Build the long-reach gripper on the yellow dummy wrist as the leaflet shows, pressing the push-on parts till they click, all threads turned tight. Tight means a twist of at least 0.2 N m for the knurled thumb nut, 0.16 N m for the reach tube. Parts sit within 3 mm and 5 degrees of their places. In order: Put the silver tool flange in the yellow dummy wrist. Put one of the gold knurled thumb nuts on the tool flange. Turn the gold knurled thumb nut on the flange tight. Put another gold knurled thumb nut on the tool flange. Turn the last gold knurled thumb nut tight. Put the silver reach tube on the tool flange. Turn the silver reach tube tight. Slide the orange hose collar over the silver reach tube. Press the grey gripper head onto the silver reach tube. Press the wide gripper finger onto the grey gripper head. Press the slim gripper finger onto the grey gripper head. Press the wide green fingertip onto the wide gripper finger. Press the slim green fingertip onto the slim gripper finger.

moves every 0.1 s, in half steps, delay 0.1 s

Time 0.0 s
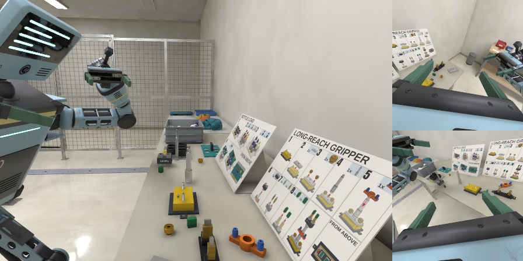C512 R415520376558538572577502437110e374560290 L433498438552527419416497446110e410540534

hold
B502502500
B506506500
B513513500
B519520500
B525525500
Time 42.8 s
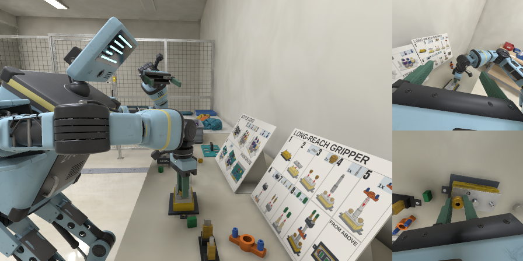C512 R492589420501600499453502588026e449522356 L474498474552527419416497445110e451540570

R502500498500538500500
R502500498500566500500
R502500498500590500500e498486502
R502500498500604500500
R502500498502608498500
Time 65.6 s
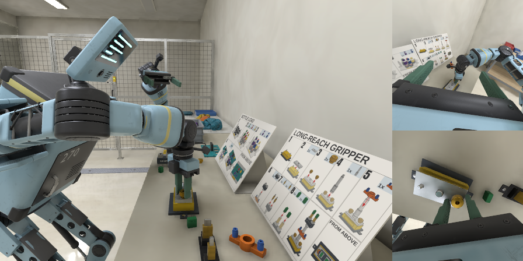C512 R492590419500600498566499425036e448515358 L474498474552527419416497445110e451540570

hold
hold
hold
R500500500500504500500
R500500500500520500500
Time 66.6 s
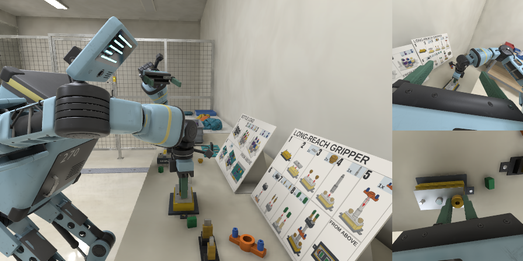C512 R492590420500600499509499400025e448513359 L474498474552527419416497445110e451540570

R500500498498596500500
R502500498500598500500e500484510
R500500498500598500500
R498500498500594500500
R498500498498576500500
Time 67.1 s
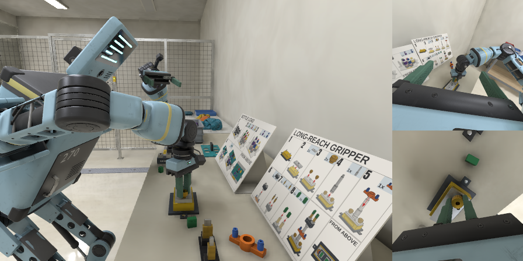C512 R492590420500600498436499423026e448510360 L474498474552527419416497445110e451540570

R500500498500560500500
R500500498500542500500
R498500500500530500500
R498500500500524500500
R498500500500520500500
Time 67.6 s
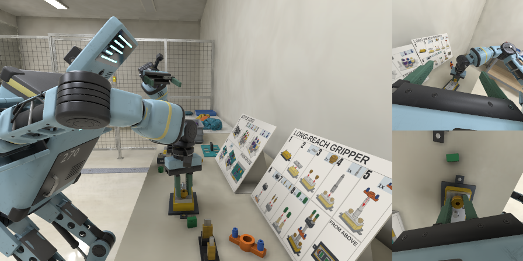C512 R492590419500600498409499457027e448509361 L474498474552527419416497445110e451540570

R498500500500512502500
hold
hold
R498500500500500500510
hold
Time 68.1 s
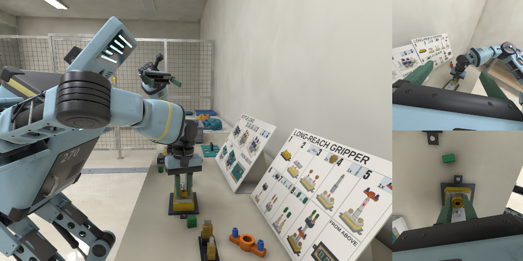C512 R492590419500600498407499465026e448508362 L474498474552527419416497445110e451540570

hold
hold
R502500500500496500500
R502500500500478500500
R500500500500454500500e502504500
R500500500500426500500
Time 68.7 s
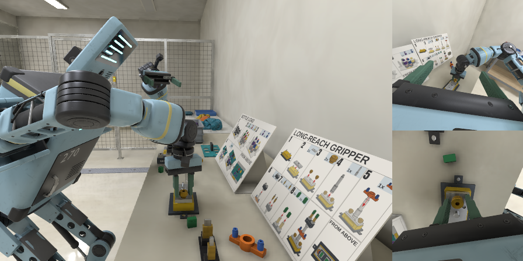C512 R492590419500600498409499459036e448509361 L474498474552527419416497445110e451540570

R500500500500406500500
R498500500500398502500
R500500500500394500500e501512494
R500500500500394500500
R500502500500398500500
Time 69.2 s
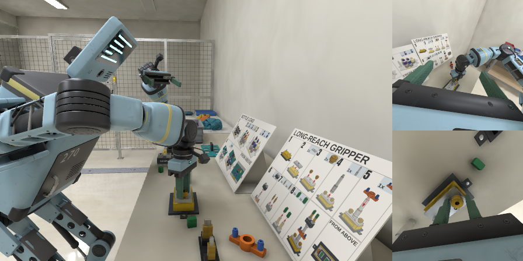C512 R492590419500600498479499402036e448513359 L474498474552527419416497445110e451540570

R500502500500416500500
R500500500500438500500
R500500500500466500500
R500500500
hold
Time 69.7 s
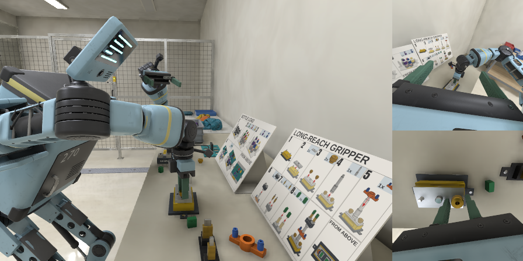C512 R492590420500600499535499406036e448515358 L474498474552527419416497445110e451540570

R500500500500502500464
hold
hold
hold
R500500498500502500500
R500500498500520500500e499490504
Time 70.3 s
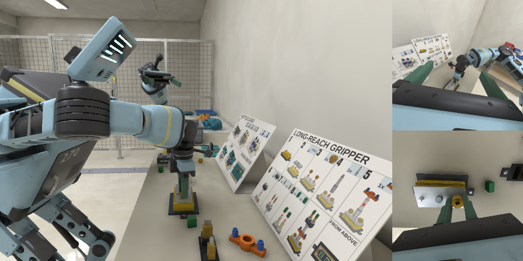C512 R492590420500600499535499406026e448515358 L474498474552527419416497445110e451540570

R500500498500542500500
R500500498498566500500
R500500498498584500500
R502500498500596500500
R502500498500600500500e499482508
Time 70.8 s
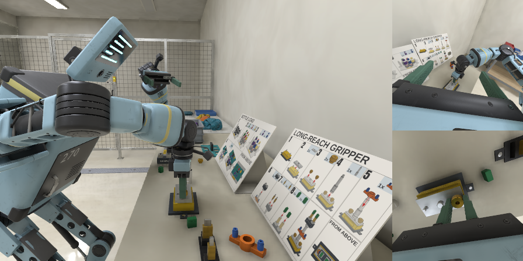C512 R492590420500600498493498400027e448513359 L474498474552527419416497445110e451540570

R500500498498600500500
R498500498498598500500
R500500498500596500500
R500500498500594500500
R498500500500578500500
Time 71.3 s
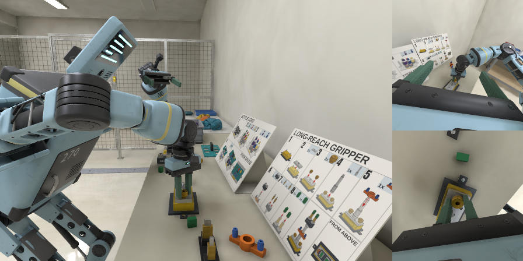C512 R492590419500600498418499442027e448509361 L474498474552527419416497445110e451540570

R498498500500558500500
R498498500500540500500
R498500500500528500500
R498500502500524502500e501492508
R500500500500524502500
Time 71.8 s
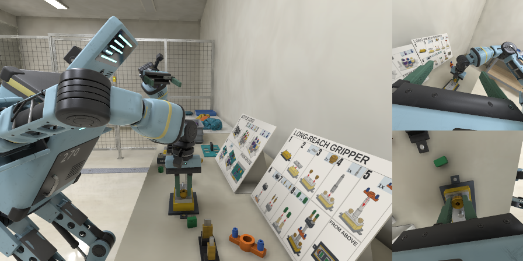C512 R492590419500600498401500489025e448507362 L474498474552527419416497445110e451540570

R500500500500516500500
hold
hold
hold
R498500500500502500511
hold
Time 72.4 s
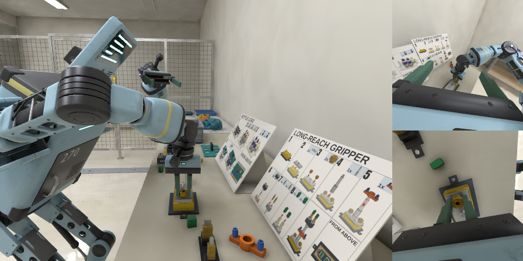C512 R492590419499600498400499498025e448507363 L474498474552527419416497445110e451540570

hold
hold
R502496500
R502488500
R500478500
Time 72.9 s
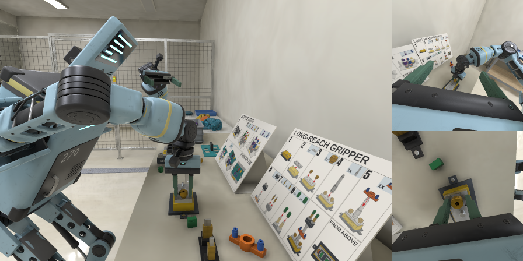C512 R492590419499600498400499498036e448506363 L474498474552527419416497445110e451540570

R500470500
R500470502
R500476502
R500484500
hold
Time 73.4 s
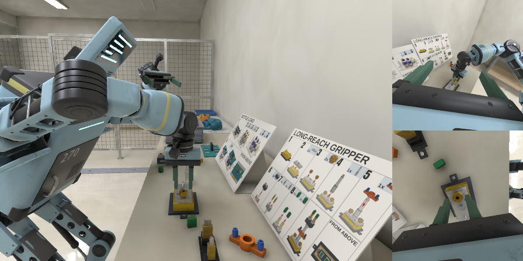C512 R492583420500600498400500498036e446503362 L474498474552527419416497445110e451540570

hold
hold
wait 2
R500502500
R500504500
hold
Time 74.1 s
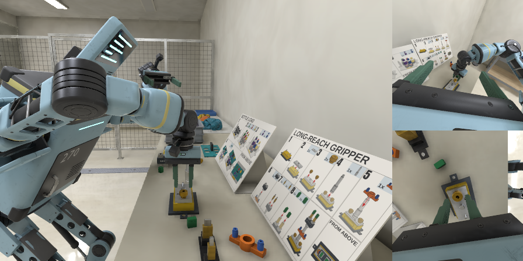C512 R492582419499600498400499498036e446503362 L474498474552527419416497445110e451540570

hold
hold
R498498498498496500500
R499494492494492499500
R498490486490484500500
R497488479486476500500
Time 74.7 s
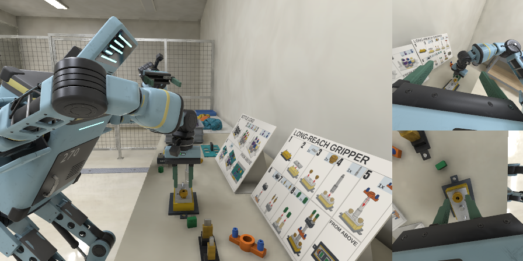C512 R492582418500600495400500494036e446503362 L474498474552527419416497445110e451540570

R498486475482472497500
R497486471482470497500
R499486471483468495500e494498489
R499484471481468495500e496504487
R499484471481468493500e494504485
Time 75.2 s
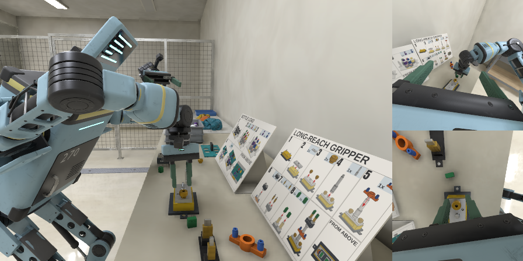C512 R491577411507597479407499464036e444501361 L474498474552527419416497445110e451540570

R500486474483468491500e491500482
R500488474483468491500e489498482
R500488474483470491500e489494484
R500488474484470489500e488500478
R502488474484468487500e487508471
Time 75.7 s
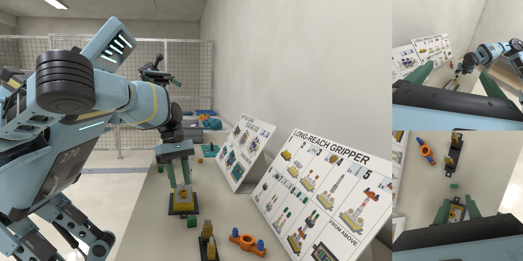C512 R492574404524592469421500439036e441500356 L474498474552527419416497445110e451540570

R502490474486468487500
R502488474486468487500
R502486476486468485500e479504468
R502488478487468483500e479518458
R502490476489470484500e475518457
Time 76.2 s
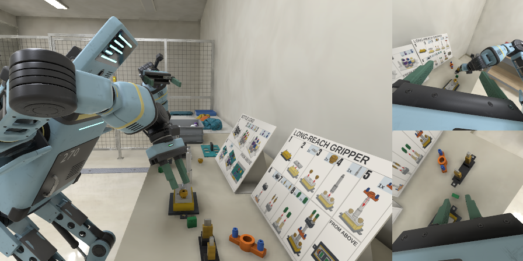C512 R493570397545583468443500418036e436502347 L474498474552527419416497445110e451540570

R502490476491470484500e471522454
R502488478491468484500e466526450
R502488478491468482500e464528451
R502490478493468481500e457520454
R501492480495468481500e451518453
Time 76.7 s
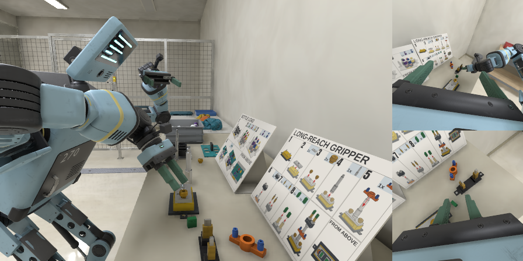C512 R493568392564574477466500406036e429507336 L474498474552527419416497445110e451540570

R501492482495468481500e448534448
R501492482495470481500e448550448
R501494482497472483500
R501494484499474484500
R500494488500480488500
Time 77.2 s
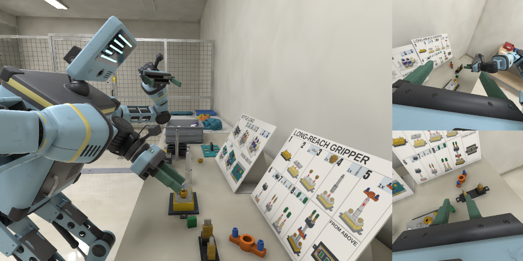C512 R494565387579561495494500400036e416516323 L474498474552527419416497445110e451540570

R499496494499486492500
hold
hold
R500500500
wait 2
L502502500500498502500
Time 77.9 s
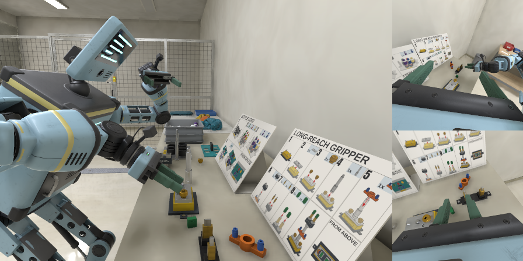C512 R493565386582557502502500400036e409520319 L474498474552527419416497445110e451540570

L508506501499496508500
L516512503499494516500
L525520506500490526500
L533526510498484534500e500490502
L541532511497478540500e497484508
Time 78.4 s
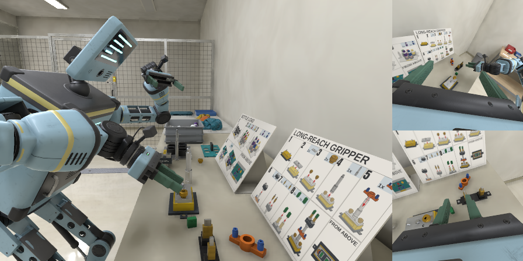C512 R493565386582557501502500400036e409520319 L479502475552536423423481439110e451539570

L546538516496472546500e497484508
L549544523495466552500e500486502
L552550529494460558500e500486500
L555556536495454562500e497482506
L554560542495448562500e497478504
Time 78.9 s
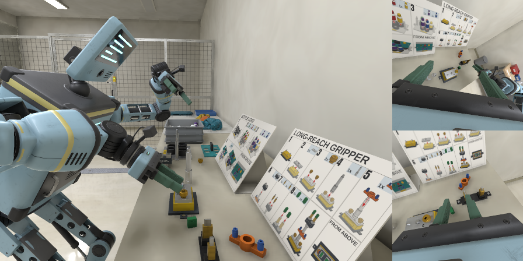C512 R493565386582557501502500400036e409520319 L491513481552556436459451423110e451536571

L552562550495442562500e497480504
L549562557495436562500e497482504
L544562564496432560500e495478505
L537562569498428557500e495482505
L532558574499424553500e495482505
